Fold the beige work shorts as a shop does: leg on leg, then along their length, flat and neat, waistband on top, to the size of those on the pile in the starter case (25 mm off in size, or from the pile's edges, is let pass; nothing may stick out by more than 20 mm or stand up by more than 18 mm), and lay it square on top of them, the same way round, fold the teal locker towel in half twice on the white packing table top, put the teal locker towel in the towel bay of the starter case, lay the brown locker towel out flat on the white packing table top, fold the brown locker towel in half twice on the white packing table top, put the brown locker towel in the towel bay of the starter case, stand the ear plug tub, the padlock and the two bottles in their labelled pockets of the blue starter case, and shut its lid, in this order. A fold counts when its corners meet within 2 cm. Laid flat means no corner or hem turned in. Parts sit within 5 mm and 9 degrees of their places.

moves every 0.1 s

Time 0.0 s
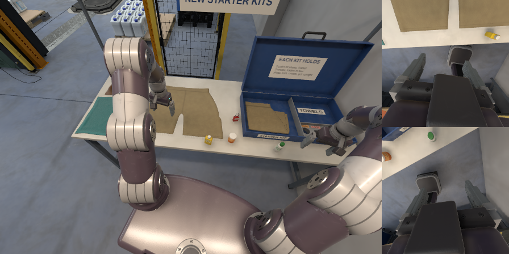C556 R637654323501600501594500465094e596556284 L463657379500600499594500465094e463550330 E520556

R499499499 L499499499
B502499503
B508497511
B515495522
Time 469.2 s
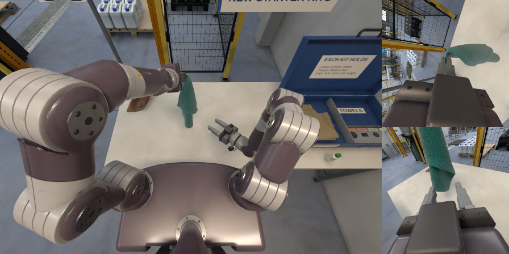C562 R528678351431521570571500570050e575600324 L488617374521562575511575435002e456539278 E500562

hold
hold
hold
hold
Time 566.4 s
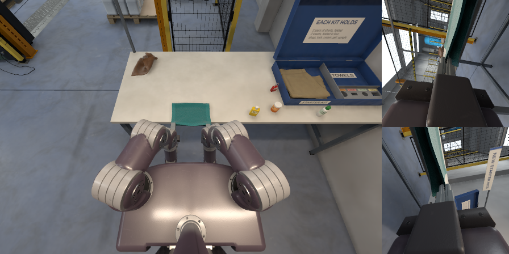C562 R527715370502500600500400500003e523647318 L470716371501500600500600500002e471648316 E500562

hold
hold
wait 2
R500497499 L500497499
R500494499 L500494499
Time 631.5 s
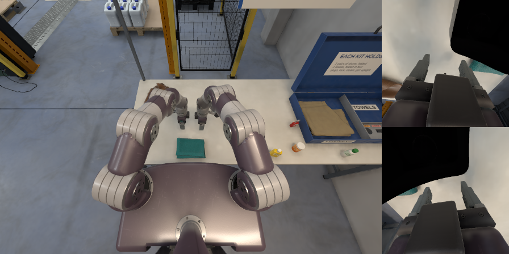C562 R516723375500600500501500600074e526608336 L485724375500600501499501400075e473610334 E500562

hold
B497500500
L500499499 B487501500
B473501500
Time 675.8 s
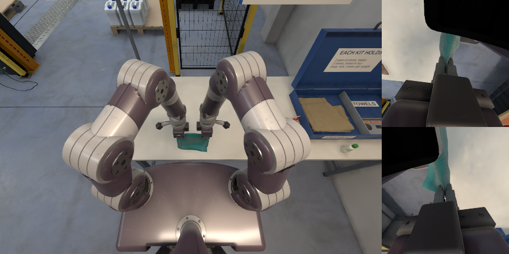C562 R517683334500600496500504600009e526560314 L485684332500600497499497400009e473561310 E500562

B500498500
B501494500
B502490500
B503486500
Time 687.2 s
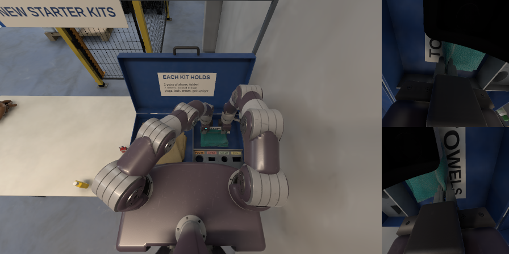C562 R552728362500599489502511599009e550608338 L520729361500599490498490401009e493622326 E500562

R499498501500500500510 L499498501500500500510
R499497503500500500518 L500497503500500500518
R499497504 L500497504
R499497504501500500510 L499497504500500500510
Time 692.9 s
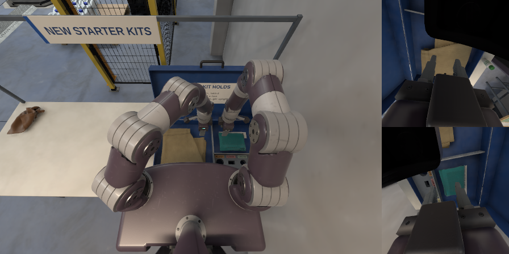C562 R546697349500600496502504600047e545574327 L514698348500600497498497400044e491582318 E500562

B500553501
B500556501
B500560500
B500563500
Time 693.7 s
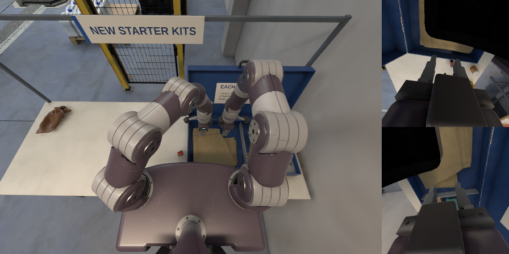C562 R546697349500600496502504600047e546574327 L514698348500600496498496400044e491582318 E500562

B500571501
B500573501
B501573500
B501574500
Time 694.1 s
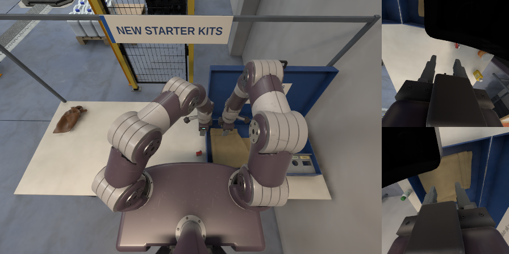C562 R546697349500600496502504600047e546574327 L514698348500600497498497400044e491582318 E500562

B500575501
B500575501
B500575500
B500575500
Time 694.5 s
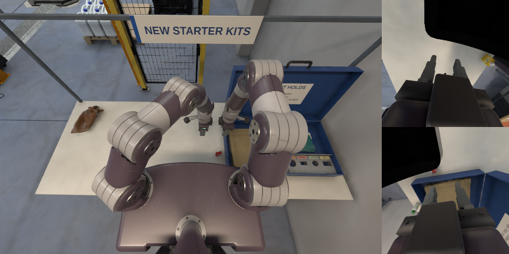C562 R547697349500600496502504600047e546574327 L515698348500600496498496400044e491582318 E500562

B500574501
B500573501
B500572501
R499499499 B501570500
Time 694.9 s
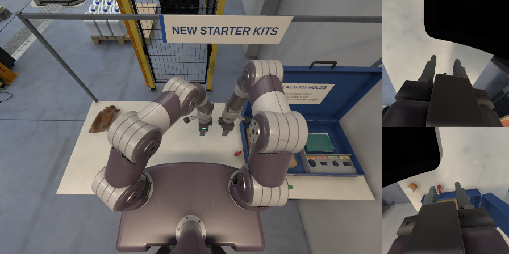C562 R547697349500600496502504600047e546574327 L515698348500600496498496400044e492582318 E500562

B501569500
B500568500
B500566501
B500563501
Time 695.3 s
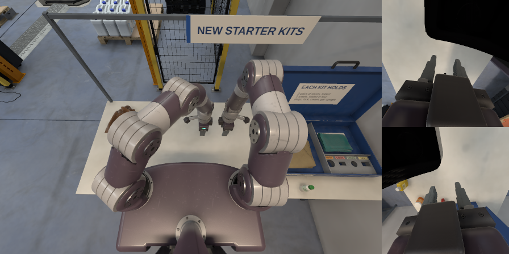C562 R547697349500600496502504600047e546574327 L515698348500600496498496400044e491582318 E500562

B500560500
B500558500
B500556501
B500552501
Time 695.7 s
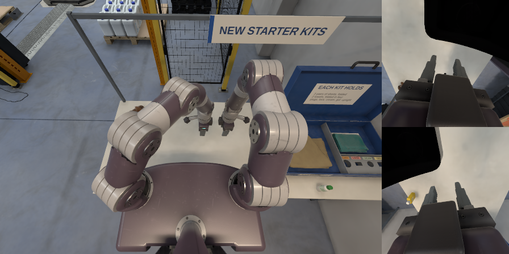C562 R547697349500600496502504600047e546574327 L515698348500600496498496400044e492582318 E500562

B500549500
B500546500
B500543500
B501539500
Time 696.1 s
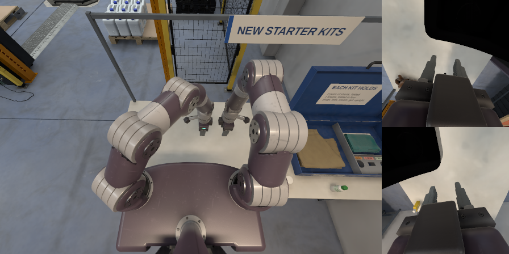C562 R547697349500600496502504600047e547574327 L515698348500600496498496400044e492582318 E500562

B501535500
B500531501
B500527501
B500523500
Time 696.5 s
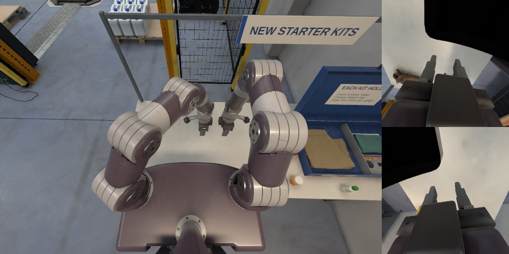C562 R547697349500600496502504600047e547574327 L515698348500600496498496400044e492582318 E500562

B500519500
B500515500
B500511500
B500507500
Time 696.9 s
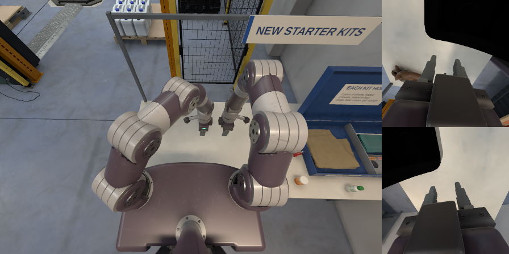C562 R547697349500600496502504600047e547574327 L515698348500600496498496400044e492582318 E500562

hold
hold
hold
B504504499
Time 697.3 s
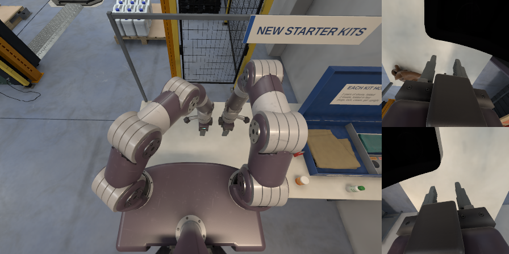C562 R546697349500600496502504600047e546574327 L514698348500600496498496400044e491582318 E500562

B512512496
B520520494
B522521493
B516515495
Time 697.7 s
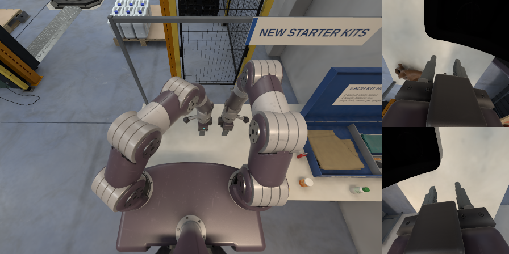C562 R546697350500600497502503600047e545574328 L514698348500600497498497400044e491582319 E500562

hold
hold
hold
hold
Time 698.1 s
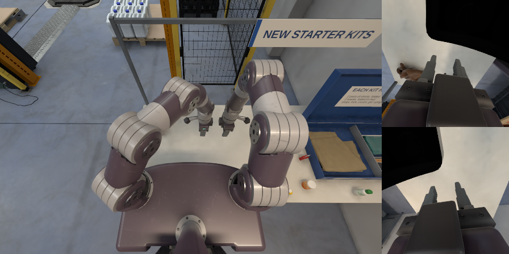C562 R546697348500600497502503600047e546574327 L515698347500600497498497400044e491582318 E500562

hold
hold
hold
hold
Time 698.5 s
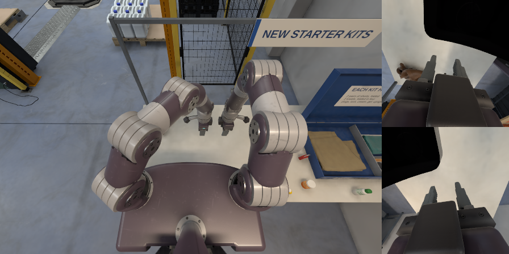C562 R547697349500600496502504600047e547574327 L515698348500600496498496400044e492583317 E500562

hold
R501499497501500500500 L492499498
R500499499502500500500 L482499501501500500500
R499499501503500500500 L476500502501500499500
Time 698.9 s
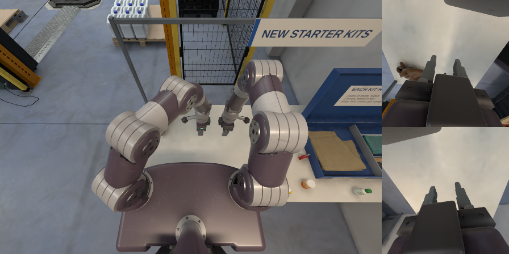C562 R546697349500600498502502600047e546574327 L510698348500600497498497400044e489581319 E500562

R499499501503500500500 L473501502502500499500
R500499499503500500500 L471502502
R502499498504500500500 L469503502502500500500
R502499498504500500500 L467504502
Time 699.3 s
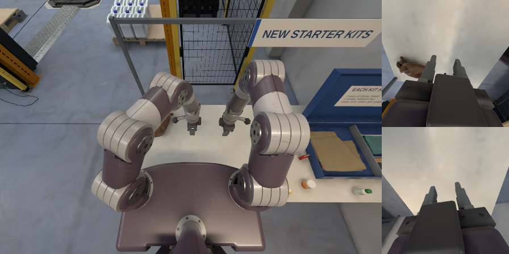C562 R547697349500600503502497600047e547573326 L499699349501600499498499400044e482580320 E500562

R501499499505500499500 L466504503502499501497
R501499500505500499500 L464506504502499501497
R501500499504500500500 L463508503502500500500
R502500499505500500500 L462509503502500500500
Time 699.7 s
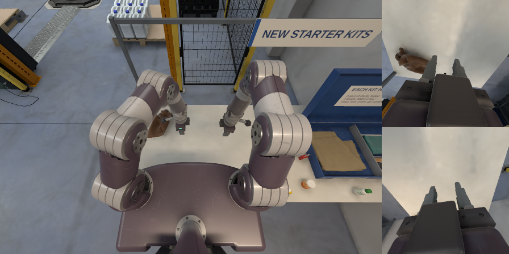C562 R548697350500600509502491600047e547573325 L484702351501600502499502400041e473580324 E500562

R502499499505500500500 L462509504502500501500
R502499499505500500500 L462510504502500501500
R502499498505500500500 L463511504502500501497
R501499499506500500500 L463512505502500501497
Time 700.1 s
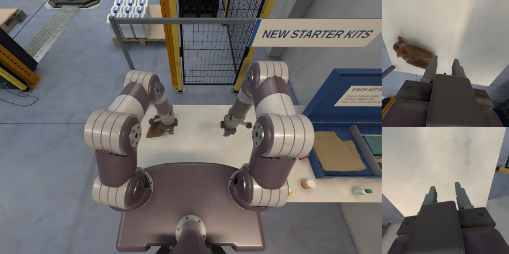C562 R549697350500599517502483599047e548573324 L467707354501600504499504400038e463583327 E500562

R501499499506500499500 L464513505502500501500
R502499499505500499500 L464515506502500501500
R502499500505500500500 L465517506502500501500
R502500500505500500500 L467519506502500501500
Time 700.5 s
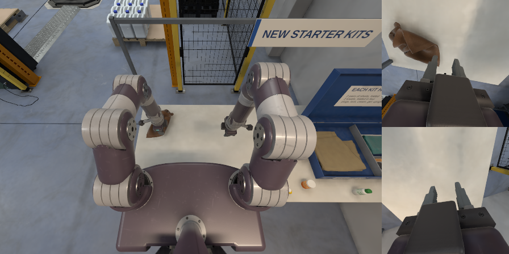C562 R550697350501597525502475597047e549573323 L452714356501600506499506400038e452590330 E500562

R502500499505500499503 L468521505502500501497
R502499499505500499500 L469523505
R502499499505500500500 L471524506
R502500499505500500500 L473524505502500501500
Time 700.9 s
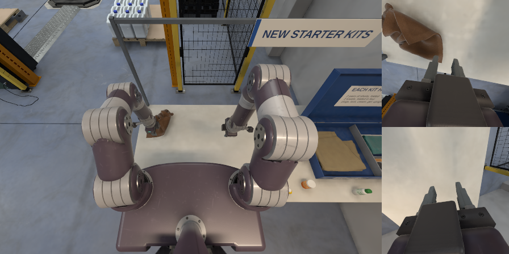C562 R551697350502595532501468595050e550574322 L439724359501600508499508400035e442600332 E500562

R502500499505500499500 L475524505
R502499499504500499500 L477523505
R502499499504500500500 L479523505
R502500499503500500500 L481522504502500500500
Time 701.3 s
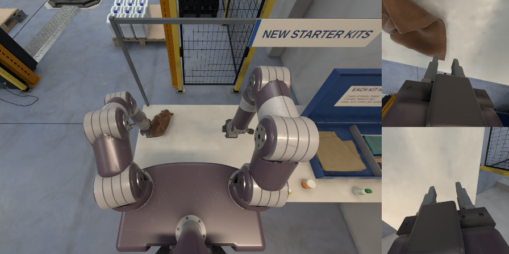C562 R552697350503592538501462592050e550575322 L429735362500600509499509400035e435612332 E500562

R501500499503500499500 L483519504
R501499499503500499500 L486517503
R501499499502500500500 L489514502
L494508501
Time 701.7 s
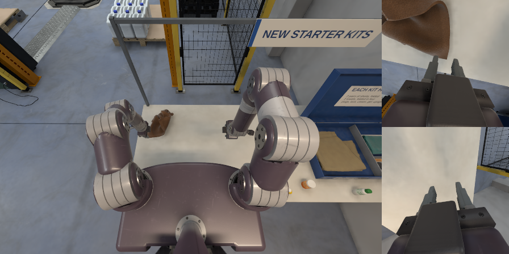C562 R552697350503591542501458591050e550576321 L423743363501600510499510401035e431622330 E500562

R501500499501500500500
hold
R501499498 L501499499
hold
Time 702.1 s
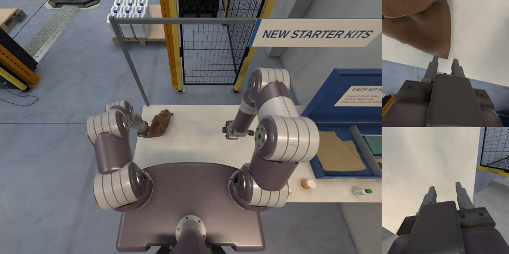C562 R552697350503590542501457591050e550576321 L422744364500599510499510401035e430622330 E500562

hold
L500502499
L501504499500499500497
L501506500
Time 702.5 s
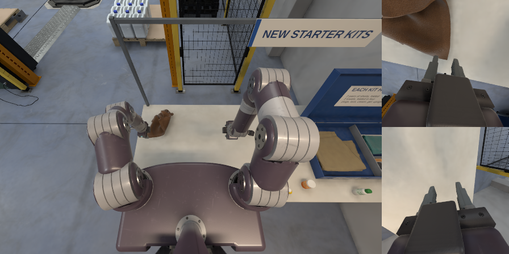C562 R552697350503590543501457590050e550576321 L422745363500599510499510401032e431624330 E500562

L501507500
L502508499
L502509499501499500500
L501509500
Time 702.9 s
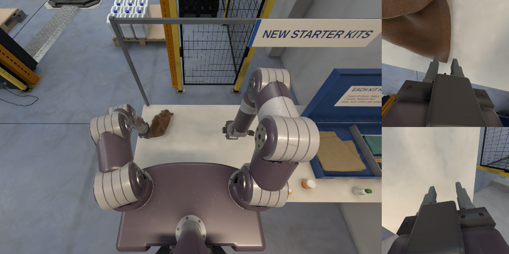C562 R552697350503590543501457590050e550576321 L423749364500599511500511401032e431628330 E500562

L500509499
L500508499
L500507499
L500506500
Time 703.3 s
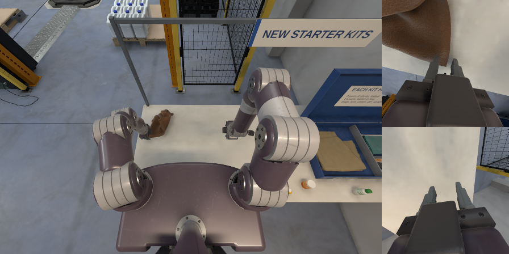C562 R552697350503590543501457590050e550576321 L423753364500599511500511401032e431632329 E500562

L501505499
L501502499
hold
hold
L500500499
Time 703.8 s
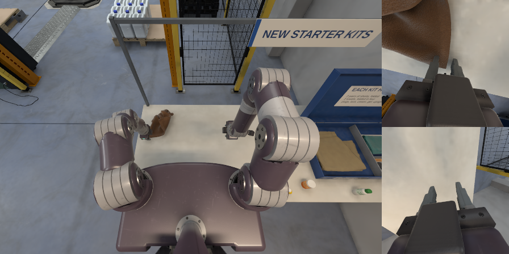C562 R552697350503590543501457590050e550576321 L423755364500599511500511401032e432634329 E500562

L500502500
hold
L500500500500500501494
hold
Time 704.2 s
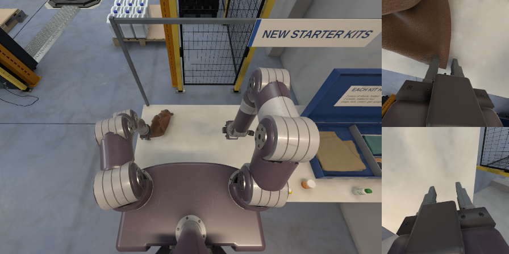C562 R552697350503590543501457590050e550576322 L423755364500599511500511401027e432635329 E500562

L500500501500499500496
L500499502
L500499502
hold
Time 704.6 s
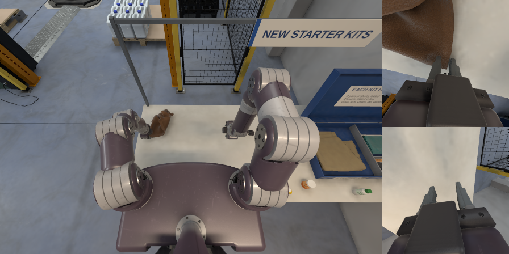C562 R552697350503590542501457590050e550576321 L423755365500599511501511401023e432635329 E500562

hold
hold
L501500499496501499500
L501500499493500500500
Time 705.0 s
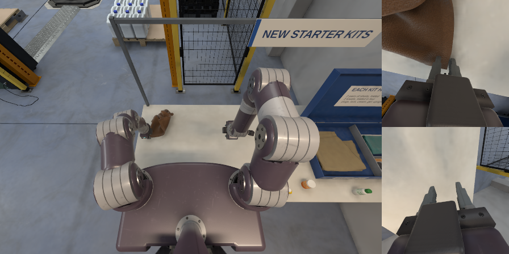C562 R552697350503590543501457590050e550576322 L423755365500600507501507400022e432636329 E500562

L500500499493500500500
L500500499494500500495
L500500499496500500500
L500500500497500500496
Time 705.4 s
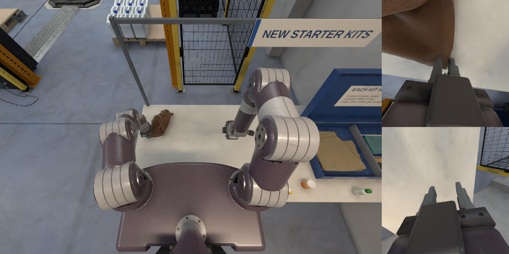C562 R552697350503590543501457590050e550576322 L423755366500600499501499400015e432638330 E500562

L500500501498500500500
L500500501498500500495
L500501501
L500501501500500500497
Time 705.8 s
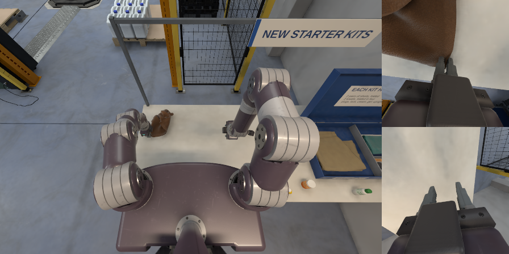C562 R552697350503590543501457590050e550576322 L423755367500600497501497400004e433640331 E500562

L500500502501500500500
L500501502502500500500
L500501501502500500500
L500500500502500500500
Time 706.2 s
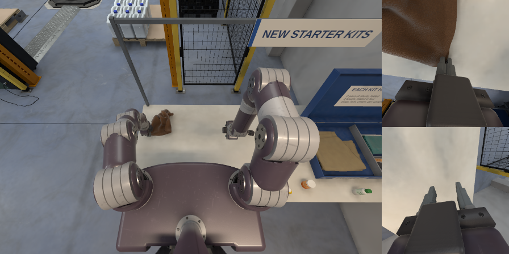C562 R552697350503590543501457590050e550576322 L423755368500600499501499400004e433640331 E500562

L500501500
hold
hold
hold
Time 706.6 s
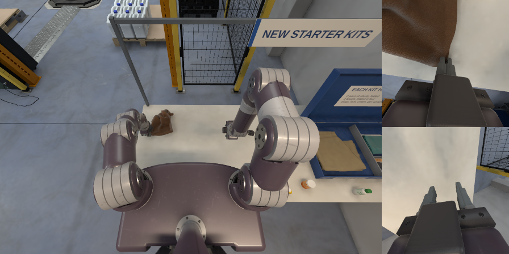C562 R552697350503590543501457590050e550576322 L423755368500600500501500400004e433640331 E500562

hold
hold
hold
hold
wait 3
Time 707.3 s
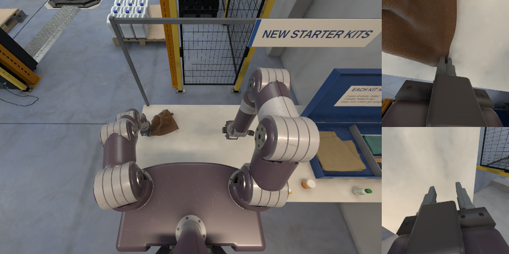C562 R552697350503590543501457590050e550576322 L423755368500600500501500400004e433639331 E500562

R496500501496499501500
R492501503492499501497 L500500499
R489502503490498501500
R488502504489498501500 L500499499
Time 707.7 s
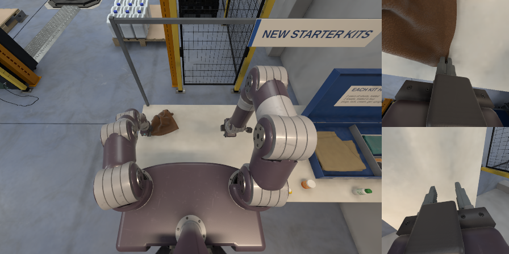C562 R549698351501594533499467594047e548575323 L423755368500600500501500400004e433639330 E500562

R487503504488498501500
R485506505487498501497 L500498499501500500495
R484508506488498501500e489510506 Le500498499
R483509506489498500500e488514505 L500498499e500501498
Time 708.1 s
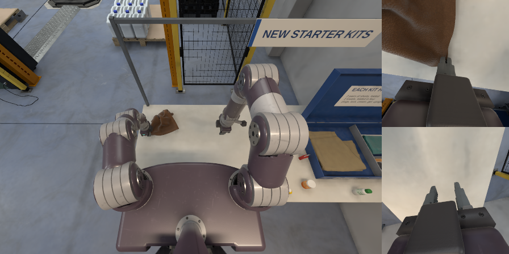C562 R543701354500599515497485599044e544577326 L423754367500600501501501400002e433638330 E500562

R482511505490498500500 L500497499
R481512505491498500496
R481514506494497500500 L501497498
R481515507497497500500
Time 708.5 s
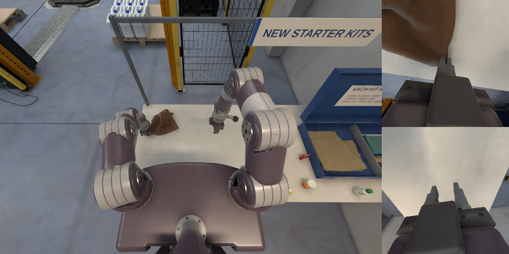C562 R536705356500600502494498600040e538583330 L423753367500600501501501400002e433636330 E500562

R482517507499498500500 L500497499
R483519506500498500496 L500497499
R482522506501497500500 L500497499
R482524506501497501500 L501497499
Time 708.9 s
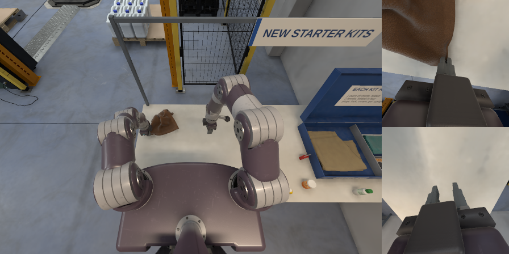C562 R526715360501600500489500599036e532593332 L423752367500600501501501400002e433636330 E500562

R483526506501498501500 L501497498
R485527506502498501500
R486527505502498501500 L500498499
R486527505502498501497 L500497499
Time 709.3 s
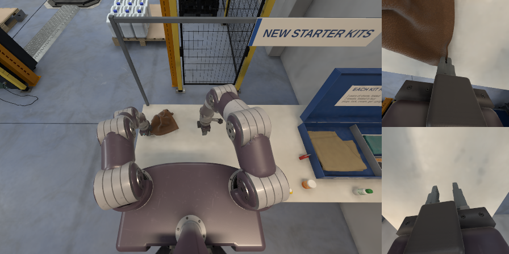C562 R520725362500600501487499599036e527606333 L423752367500600501501501400002e433635330 E500562

R488525504502498501500 L501497499
R489524504
R491521503502499501500 L501498498
R492517503502499501500
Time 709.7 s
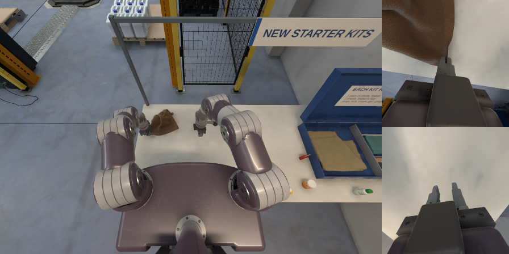C562 R514738365499600502484498599033e524618333 L423751367500600501501501400002e433634330 E500562

R496509501 L501498499
hold
R501499499501500500500
hold
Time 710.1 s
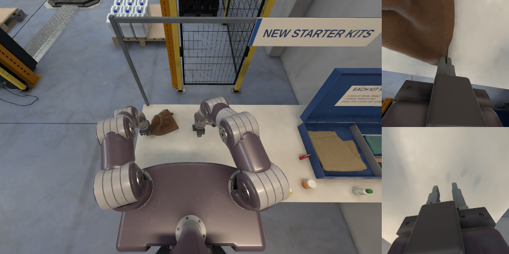C562 R513740365499600503483497599033e523621332 L423751367500600500501500400002e433634330 E500562

hold
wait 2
R501499500
L501498499
hold
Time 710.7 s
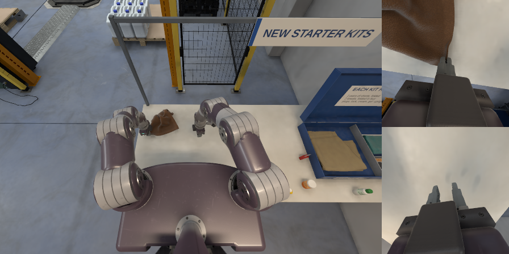C562 R513740365499600503483497599033e523621332 L423751367500600501501501400002e433634330 E500562

hold
R501499499
hold
L502499499 B500500501
L504499500 B501501503
L507499500500501500500 B503501506
L509499500500502500500 B504501508
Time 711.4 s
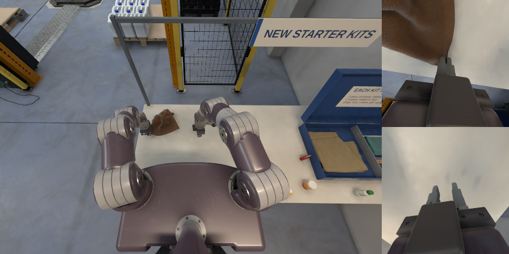C562 R513740366499600503483496599033e523621333 L424750367500600500500500400002e434634331 E500562

L512499501500503500500 B505502511
L515499501500503500500 B506503514
L517499500500503500500 B507503516
L519499500501504500500 B508503518
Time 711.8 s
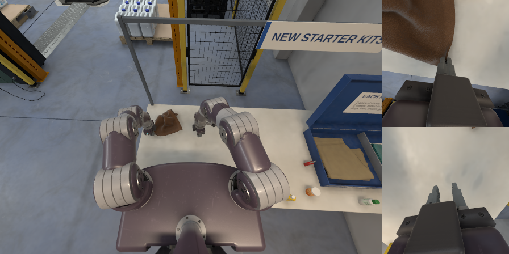C562 R513740365499600503483497599033e523621333 L430751367500600500496500400002e438633332 E500562

L521498500501504500500 B508503520
L522498500500504500500 B509504522
L523499499500505499500 B510504522
L523500499500505499500 B510504522
